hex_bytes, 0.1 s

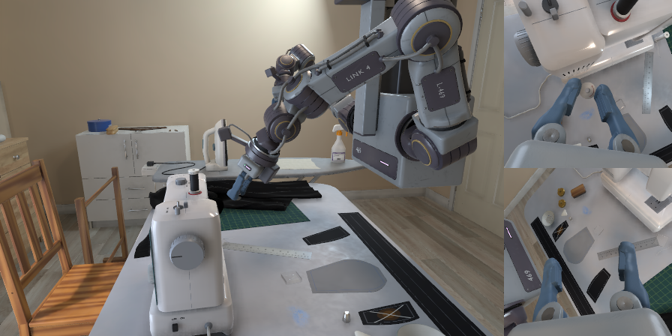R 98 108 1042, -6 76 -65, -94 18 29, 72. L -33 233 688, -50 83 24, 43 0 90, 18. Camera 1311, 0 26 97, 100 2 0

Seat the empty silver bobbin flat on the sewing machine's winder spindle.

8008008008008008000008B176485381B7F57D3FFF
